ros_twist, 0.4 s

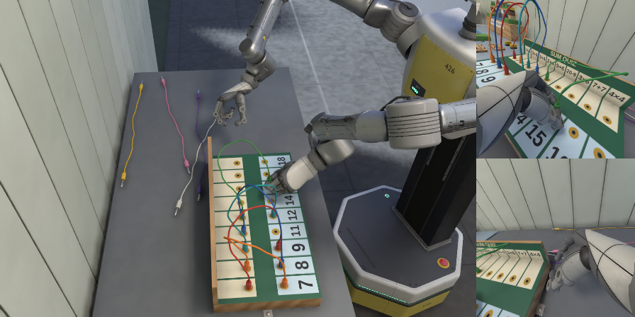R 682 -237 120, 24 67 -71, 94 -34 0, 11, tips 17 31 122, 18 70 124, 6 47 80, -11 44 71. L 649 -6 73, 43 -56 -71, -80 -61 0, 2, tips 18 -38 123, 19 -64 124, 7 -47 80, -11 -44 71. Base. Camera 1068 782 1056, -26 -66 -71, -93 37 0

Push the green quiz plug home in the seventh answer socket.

right_twist: {linear: {x: 0.000, y: 0.000, z: 0.000}, angular: {x: 0.00, y: 0.00, z: 0.00}}
right_gripper: {position: 0.011}
right_thumb: {thumb_x: 0.000, thumb_y: 0.000, thumb_z: 0.000}
right_index: {index_x: 0.000, index_y: 0.000, index_z: 0.000}
right_middle: {middle_x: 0.000, middle_y: 0.000, middle_z: 0.000}
right_ring: {ring_x: 0.000, ring_y: 0.000, ring_z: 0.000}
left_twist: {linear: {x: 0.000, y: 0.000, z: 0.000}, angular: {x: 0.00, y: 0.00, z: 0.00}}
left_gripper: {position: 0.000}
left_thumb: {thumb_x: 0.013, thumb_y: -0.097, thumb_z: -0.058}
left_index: {index_x: 0.020, index_y: 0.076, index_z: -0.066}
left_middle: {middle_x: 0.000, middle_y: 0.002, middle_z: -0.009}
left_ring: {ring_x: 0.000, ring_y: -0.001, ring_z: -0.007}
cmd_vel: {linear: {x: 0.000, y: 0.000}, angular: {z: 0.000}}
